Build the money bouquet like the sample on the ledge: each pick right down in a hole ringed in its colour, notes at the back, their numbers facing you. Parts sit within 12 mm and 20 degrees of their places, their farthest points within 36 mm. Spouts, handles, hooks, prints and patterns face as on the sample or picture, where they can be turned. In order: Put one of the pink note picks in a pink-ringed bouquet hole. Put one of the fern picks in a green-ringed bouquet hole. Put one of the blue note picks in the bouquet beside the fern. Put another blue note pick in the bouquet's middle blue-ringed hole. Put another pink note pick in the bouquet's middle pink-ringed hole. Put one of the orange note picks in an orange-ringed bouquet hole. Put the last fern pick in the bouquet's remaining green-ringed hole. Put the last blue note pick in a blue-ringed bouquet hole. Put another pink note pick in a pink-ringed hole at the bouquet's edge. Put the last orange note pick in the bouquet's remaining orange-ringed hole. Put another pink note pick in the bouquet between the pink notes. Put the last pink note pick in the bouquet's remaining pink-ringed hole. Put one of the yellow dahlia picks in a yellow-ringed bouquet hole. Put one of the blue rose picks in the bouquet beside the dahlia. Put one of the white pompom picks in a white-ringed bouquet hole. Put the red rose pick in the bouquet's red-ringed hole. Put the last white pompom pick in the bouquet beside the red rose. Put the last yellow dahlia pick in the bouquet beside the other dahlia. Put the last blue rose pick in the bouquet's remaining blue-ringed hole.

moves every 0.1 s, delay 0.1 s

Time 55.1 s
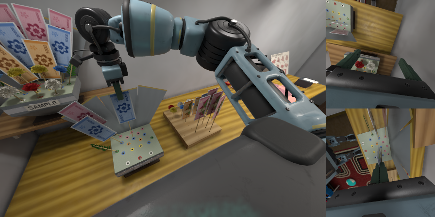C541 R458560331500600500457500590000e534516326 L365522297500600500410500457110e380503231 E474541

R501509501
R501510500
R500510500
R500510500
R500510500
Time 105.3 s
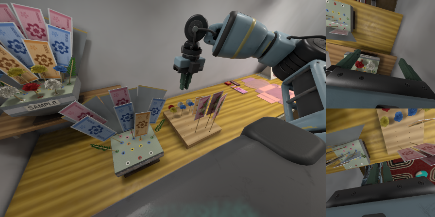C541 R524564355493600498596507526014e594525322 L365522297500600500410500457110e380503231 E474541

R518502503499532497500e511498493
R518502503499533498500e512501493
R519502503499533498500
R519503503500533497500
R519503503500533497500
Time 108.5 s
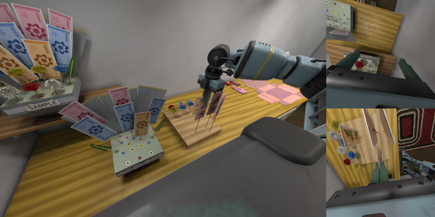C541 R552584359500600501545500411000e612535312 L365522297500600500410500457110e380503231 E474541

R500488500
R500484500
R499481500
R499479500
R499476500500499500500
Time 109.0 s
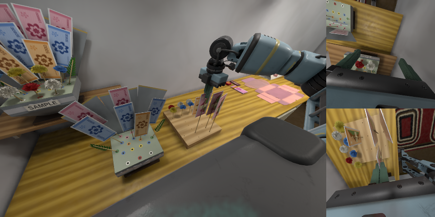C541 R551575359500600501545500411000e611532312 L365522297500600500410500457110e380503231 E474541

R497477500500495501500
R494479500500490502500
R490481501499483502500
R487484502499476503500
R484487502500471504500e491491505
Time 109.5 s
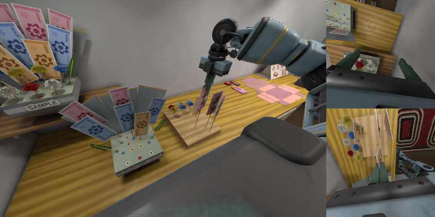C541 R549565359498600500559501419000e609529314 L365522297500600500410500457110e380503231 E474541

R483490502500469504500
R483492502500468505500
R483493503501467505500
R482494503501467505500
R483494503502467506500
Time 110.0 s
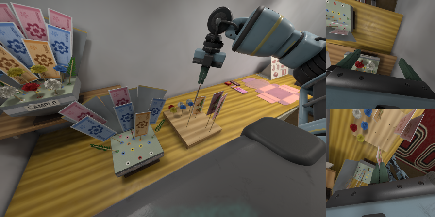C541 R539559360491599496596508472000e602525318 L365522297500600500410500457110e380503230 E474541

R483495503502467506500e491497505
R483495503503467506500e490496505
R483494503503467507500
R483495502503468507500
R483496503504468507500
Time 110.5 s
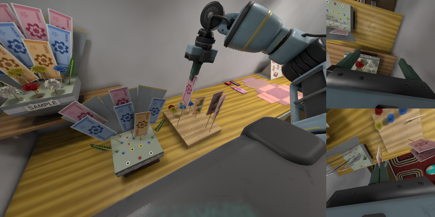C541 R530556361483598493594518528000e597525321 L365522297500600500410500457110e380503231 E474541

R482495503505467507500
R482495503506467508500
R483496503506468508500
R483495502506468508500e488499506
R482495502506468508500e488498505
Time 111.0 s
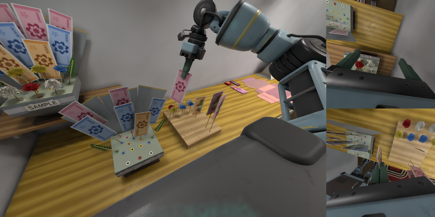C541 R520553363475596489552523582000e590525325 L365522297500600500410500457110e380503231 E474541

R481496502507469509500
R481497503508469509500
R481498502509469509500
R480498501509469509500
R478501500508472508500
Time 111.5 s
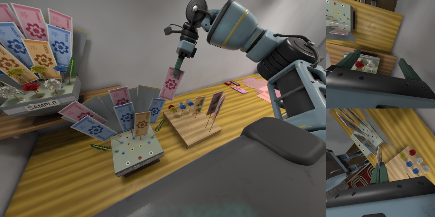C541 R509551364467593485492513599000e583527328 L365522297500600500410500457110e380503231 E474541

R477504498507476508500
R479507497506482506500
R482509495504489504500
R487508495
R494504498500499501500
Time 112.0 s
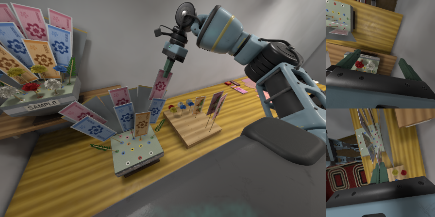C541 R498554362463591483458500591000e578530331 L365522297500600500410500457110e380503230 E474541

hold
R500500500500500500500
hold
R500502499
R499506498e501499500
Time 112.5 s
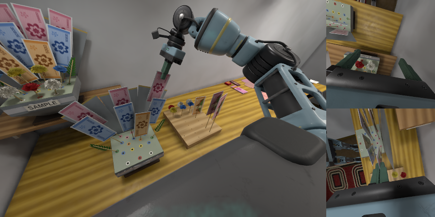C541 R497555362463591483457500591000e578530331 L365522297500600500410500457110e380503231 E474541

R498509498e501500500
R497509499
R497509499
R496509498
R496510498
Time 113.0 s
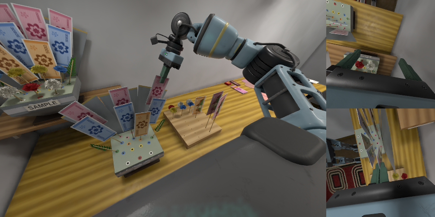C541 R496559361463591483458500591000e578531331 L365522297500600500410500457110e380503231 E474541

R495512498
R495514498
R494515497
R494516497
R494515497
